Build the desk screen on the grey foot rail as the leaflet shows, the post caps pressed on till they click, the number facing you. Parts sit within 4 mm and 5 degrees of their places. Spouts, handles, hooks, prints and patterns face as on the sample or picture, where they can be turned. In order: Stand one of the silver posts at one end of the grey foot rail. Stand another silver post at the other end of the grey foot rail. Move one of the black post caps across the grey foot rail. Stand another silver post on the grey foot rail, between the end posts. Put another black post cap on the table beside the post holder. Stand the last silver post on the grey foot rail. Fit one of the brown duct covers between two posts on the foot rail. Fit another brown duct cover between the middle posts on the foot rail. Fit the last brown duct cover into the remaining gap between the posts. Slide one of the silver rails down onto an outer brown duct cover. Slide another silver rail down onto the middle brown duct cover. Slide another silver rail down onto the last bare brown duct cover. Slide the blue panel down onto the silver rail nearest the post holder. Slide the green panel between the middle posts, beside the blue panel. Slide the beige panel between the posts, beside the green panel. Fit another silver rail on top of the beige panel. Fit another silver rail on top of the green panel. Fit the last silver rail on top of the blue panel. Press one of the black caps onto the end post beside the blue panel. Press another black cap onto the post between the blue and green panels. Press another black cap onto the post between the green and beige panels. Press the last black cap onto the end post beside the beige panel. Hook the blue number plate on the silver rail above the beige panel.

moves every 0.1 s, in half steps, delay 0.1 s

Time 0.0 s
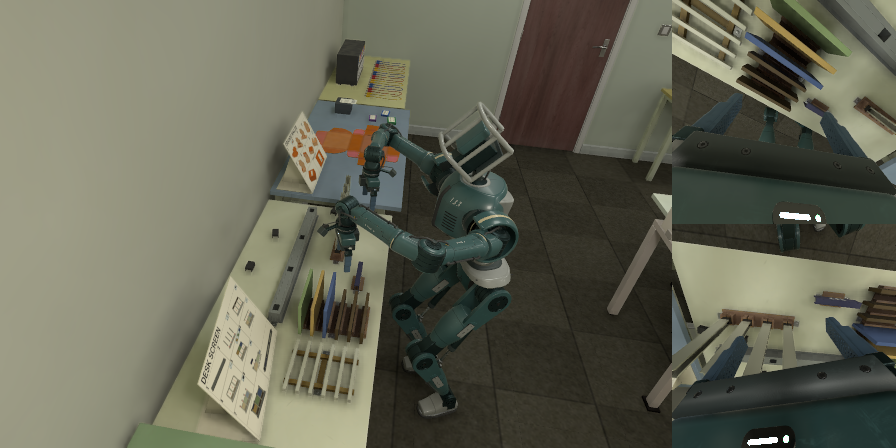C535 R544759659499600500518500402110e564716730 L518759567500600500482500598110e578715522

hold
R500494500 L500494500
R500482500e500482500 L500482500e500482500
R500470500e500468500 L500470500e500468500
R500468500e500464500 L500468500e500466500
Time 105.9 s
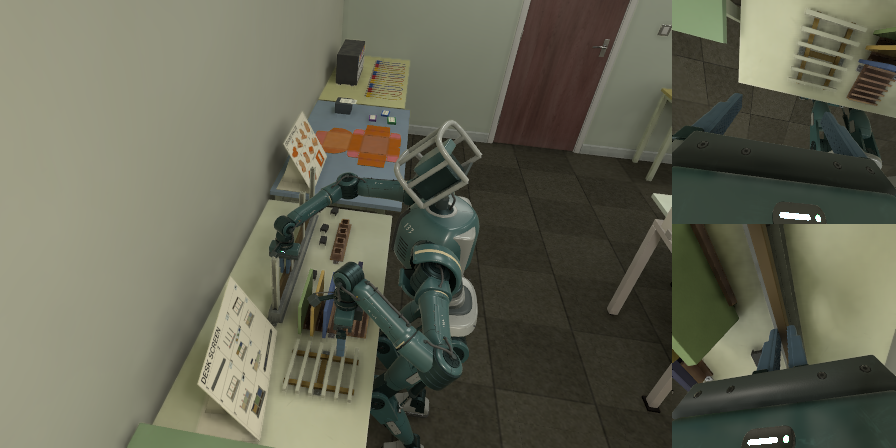C535 R464805600499600500401499516011e522732645 L517746469500600500515500599110e572724431

hold
hold
hold
R500480500
R501456497
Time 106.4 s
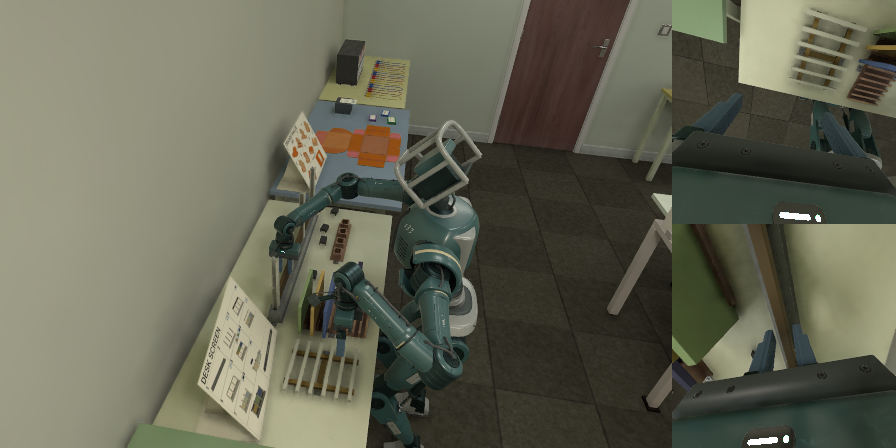C535 R464805600499600500401499516025e522732645 L517746469500600500515500599110e572724431

R504432494
R509416487500500500507
R518410474
R529418458
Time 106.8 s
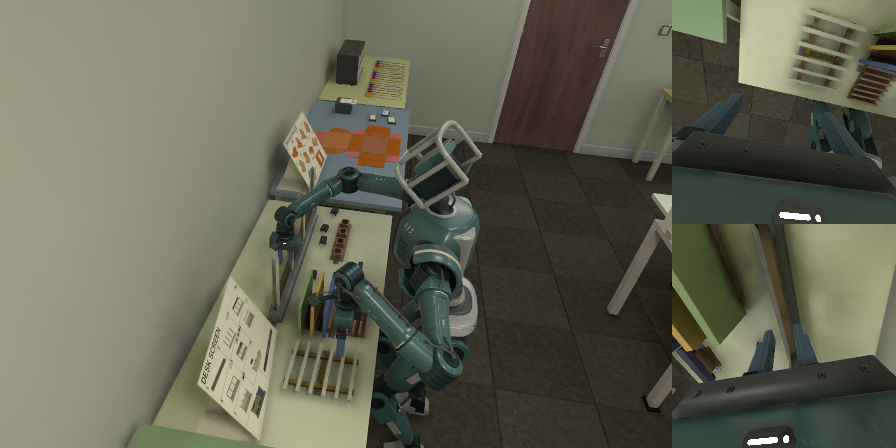C535 R465791599499600500401499516031e522725647 L517746469500600500515500599110e572724431

R538438440
R546458425
R552482418
R555498414
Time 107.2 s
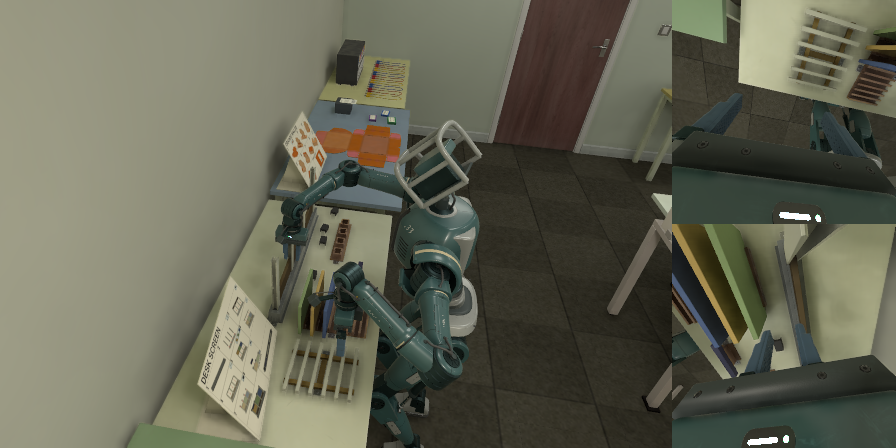C535 R473777586499600500401499516032e522717644 L517746469500600500515500599110e572724431

R555512414e489494454
R554520417
R553524420
R550528423
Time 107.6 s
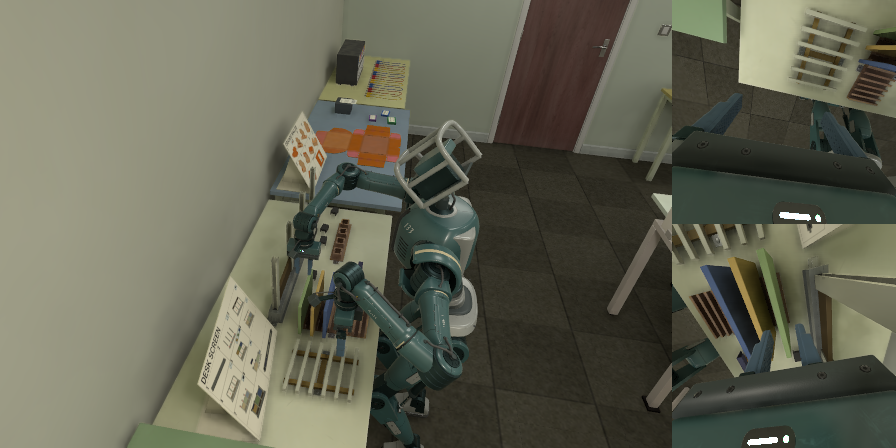C535 R485779568499600500401499516032e519716634 L517746469500600500515500599110e572724431

R541532437
R531534452
R518530472
R509526487
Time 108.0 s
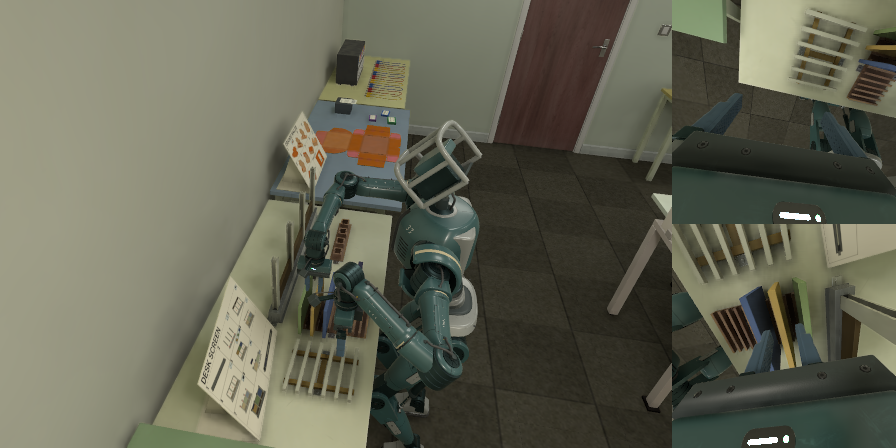C535 R494785554499600500401499516032e518720624 L517746469500600500515500599110e572724431

R503514496502500499500
hold
R500500500
hold
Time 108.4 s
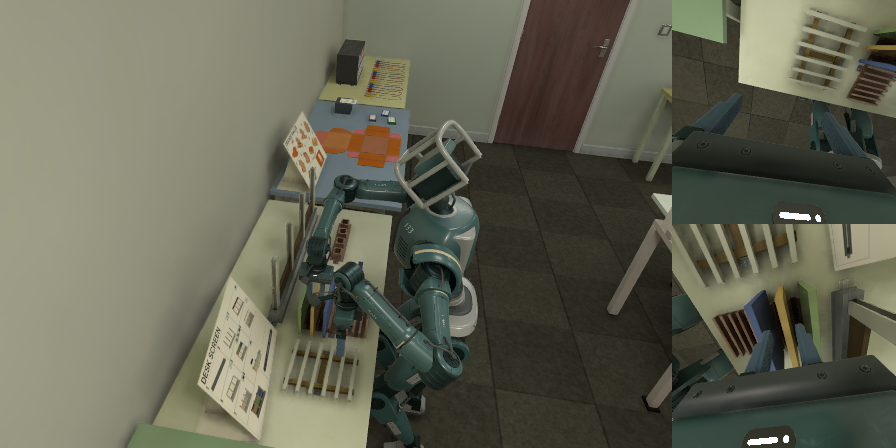C535 R495789552499600500401499516032e518721622 L517746469500600500515500599110e572724431

hold
B500503500
B500509500
B500516500
B500522500
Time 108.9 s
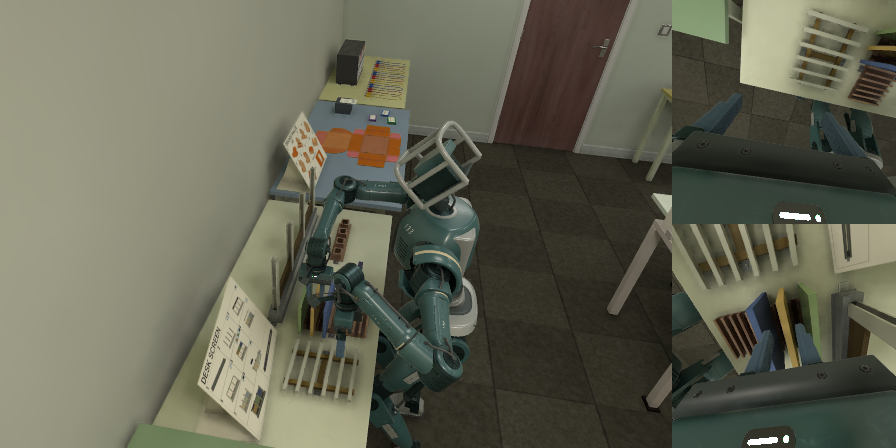C535 R495789550499600500401499516032e518721621 L516746467500600499515501599110e572724429

B500527500
B500530499
B500533499
B500534500
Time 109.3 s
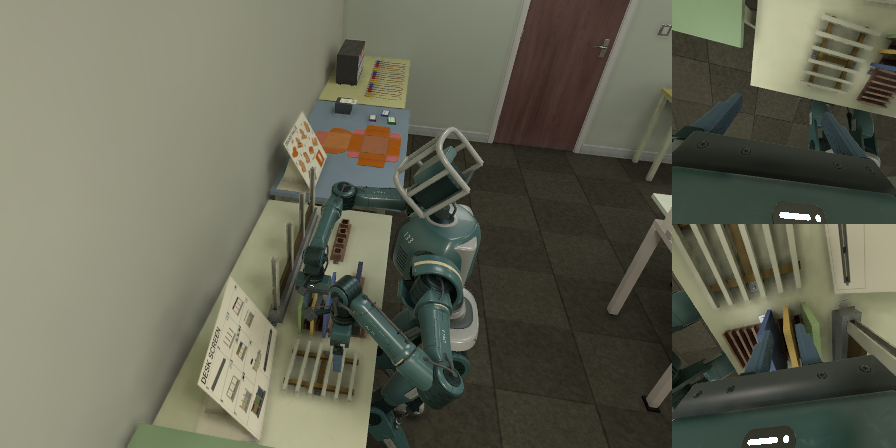C535 R493789538499600500401499516032e516721610 L514746455500600500516500599110e570724418

B500535500
B500533500
R500500500 B500531499
B500527500
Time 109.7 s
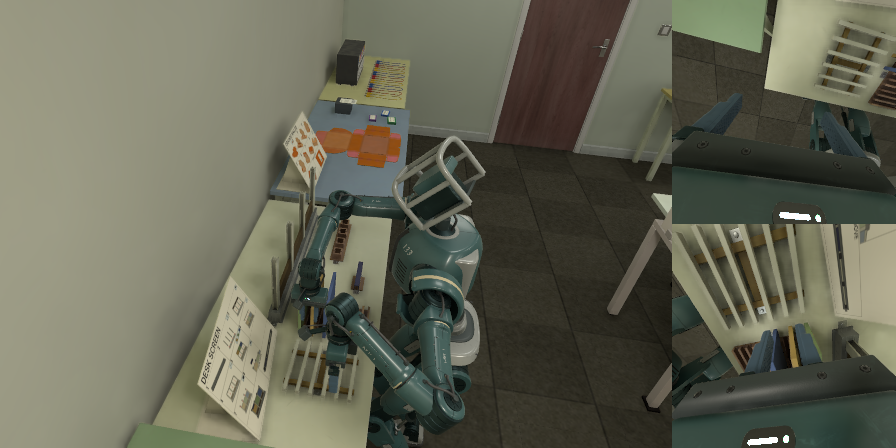C535 R490789523499600501401499516032e514721595 L512746440500600500516500599110e568724403

B500523500
B501517500
B501511500
hold
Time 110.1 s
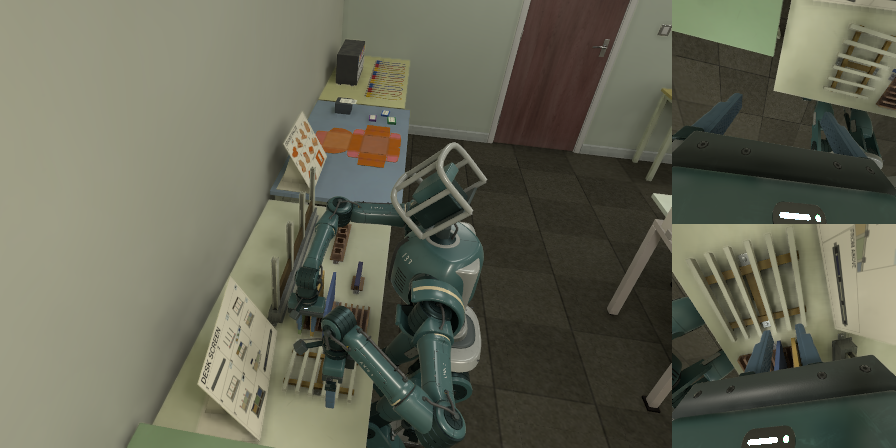C535 R489789514499600501401499516032e512721585 L510746431500600500516500599110e566724393

hold
hold
hold
hold
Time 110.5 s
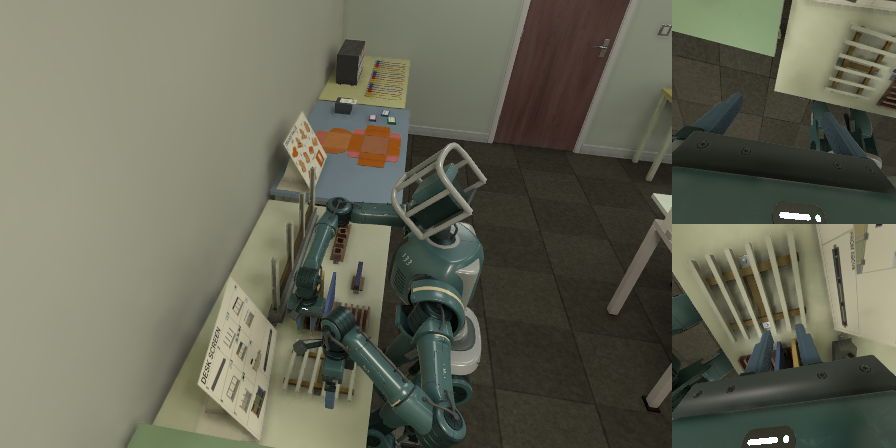C535 R489789514499600500401499516032e512721584 L510746431500600500516500599110e566724392

hold
hold
R500522500
R500546500
R502572499
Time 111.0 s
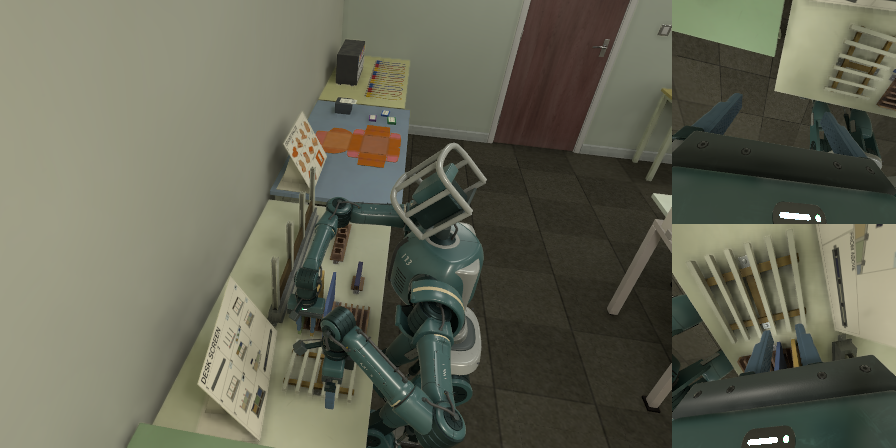C535 R489790514499600500401499516032e512722584 L510746431500600500516500599110e566724392

R500588500
R500600500
R500598500
R500588500
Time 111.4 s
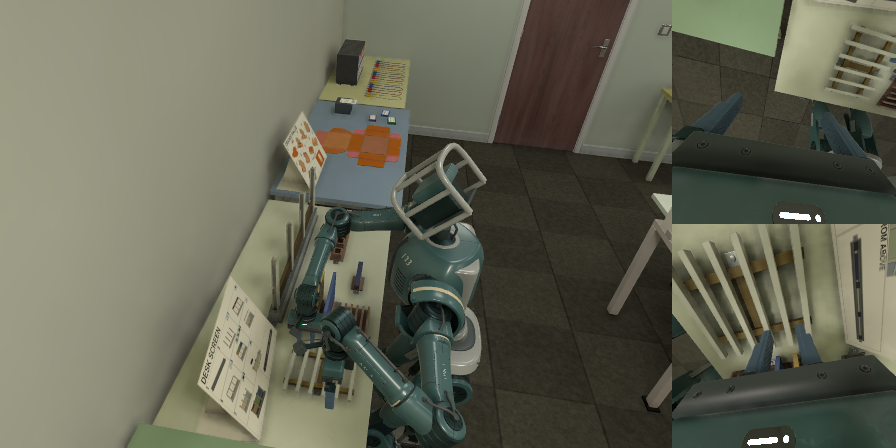C535 R489809514500600501401500516032e512732581 L510746431500600500516500599110e566724392

R500572500
R502550499
R500532500
R500516500
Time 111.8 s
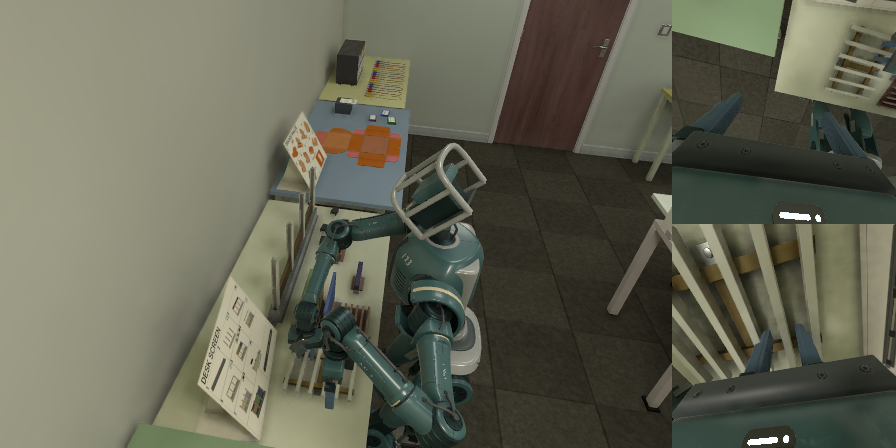C535 R489825514500600501401499516032e514742578 L510746431500600500516500599110e566724392

hold
hold
hold
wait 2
R500500500500500500468
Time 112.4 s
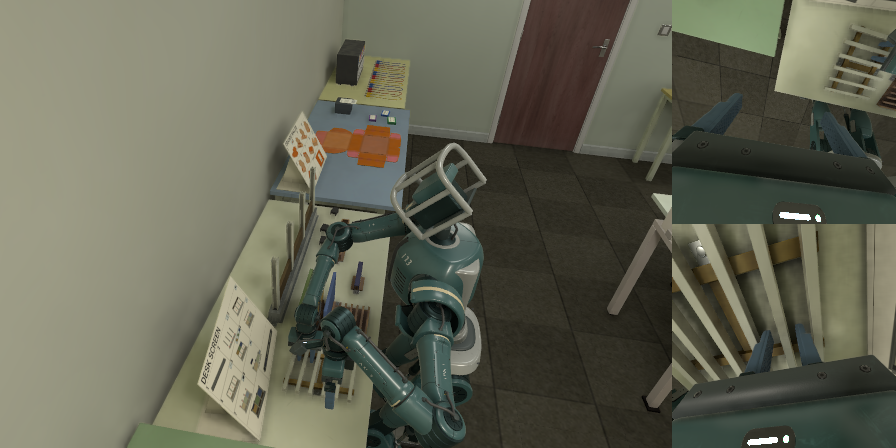C535 R489827514499600501401499516032e514743578 L510746431500600500516500599110e566724392

hold
hold
hold
hold
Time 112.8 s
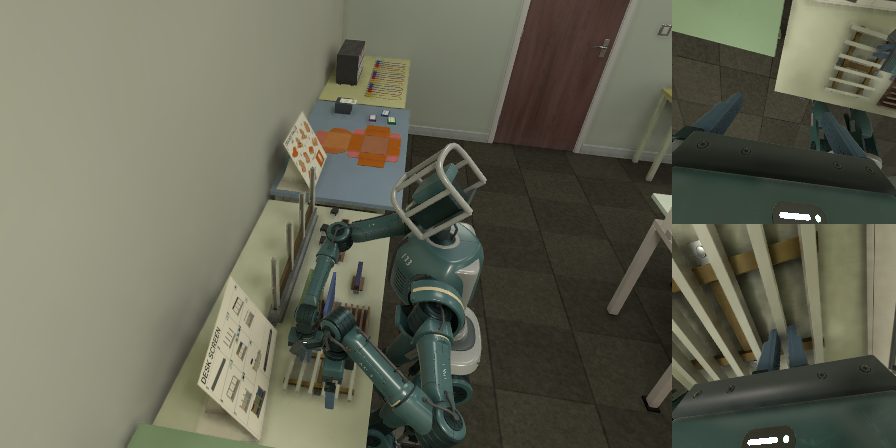C535 R489827514499600501401499516011e514743578 L510746431500600500516500599110e566724392

hold
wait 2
R500478500
R500452500
R500422500
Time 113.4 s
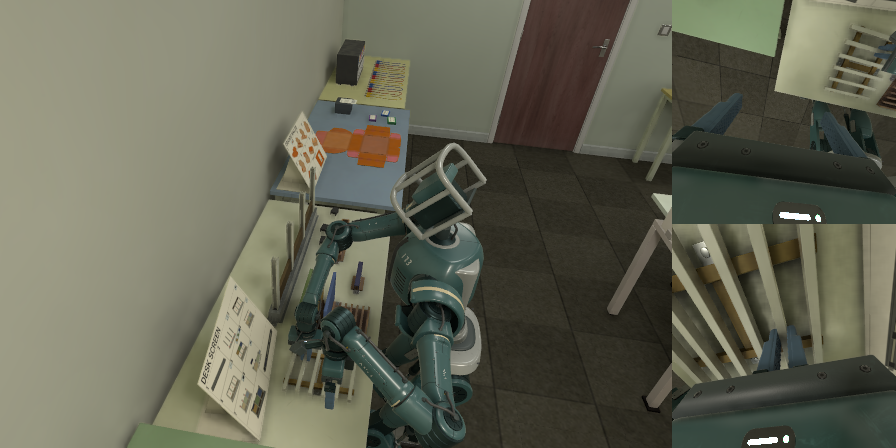C535 R489824514499600501401499516011e514742578 L510746431500600500516500599110e566724392

R500404500
R499394503
R497392508
R494394520
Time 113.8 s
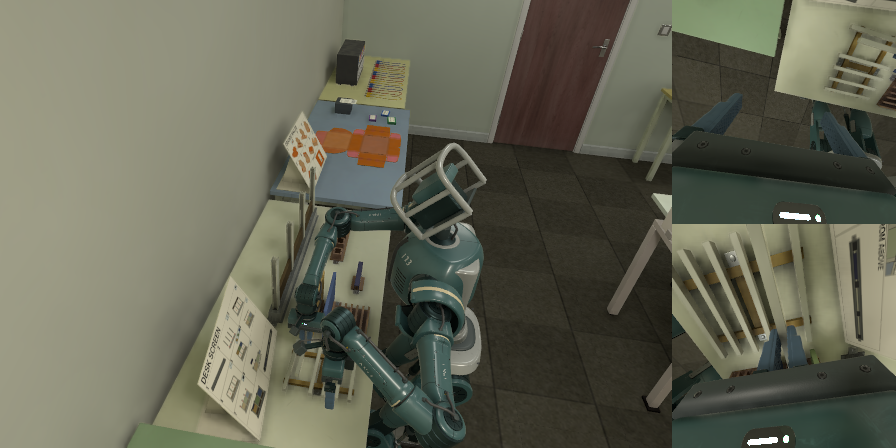C535 R489803514499600500401499516011e512731582 L510746431500600500516500599110e566724392

R491398533
R486406549
R481416562
R478426575
